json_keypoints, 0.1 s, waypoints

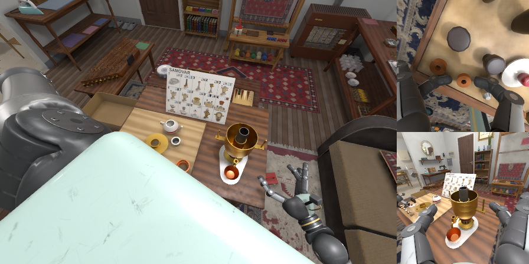R 407 -95 310, 58 81 -8, 81 -58 0, 103, tips 0 -61 145, 23 102 130, 0 60 147, -23 102 129. L 145 649 8, 1 -1 -100, 76 -65 1, 37, tips 0 29 129, 23 -101 131, 0 -26 130, -23 -103 129. Base. Head 35 58. Camera 105 38 872, 43 30 -85, 57 -82 0
{"right": {"points": [338.1, -192.7, 320.1, 357.3, -59.5, 310.0, 457.7, -131.0, 310.2], "thumb": [0.0, -61.3, 145.4], "index": [23.0, 102.3, 129.5], "middle": [0.0, 59.7, 146.6], "ring": [-23.0, 102.4, 129.2]}, "left": {"points": [144.2, 650.5, 128.0, 166.8, 630.7, 8.3, 123.2, 667.8, 7.6], "thumb": [0.0, 28.7, 128.8], "index": [23.0, -101.1, 130.6], "middle": [0.0, -26.3, 129.8], "ring": [-23.0, -102.6, 129.2]}, "base": [0.0, 0.0, 0.000], "head": [0.610, 1.013]}

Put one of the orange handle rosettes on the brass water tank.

{"right": {"points": [338.2, -192.3, 320.4, 357.0, -59.0, 310.0, 458.0, -130.7, 310.6], "thumb": [0.0, -61.4, 145.3], "index": [23.0, 101.5, 129.8], "middle": [0.0, 59.6, 146.4], "ring": [-23.0, 103.2, 128.7]}, "left": {"points": [144.2, 649.9, 127.4, 161.7, 634.8, 7.6, 128.3, 662.5, 7.1], "thumb": [0.0, 20.4, 128.9], "index": [23.0, -103.4, 129.1], "middle": [0.0, -18.3, 130.8], "ring": [-23.0, -102.3, 129.4]}, "base": [0.1, -0.4, -0.001], "head": [0.607, 1.013]}
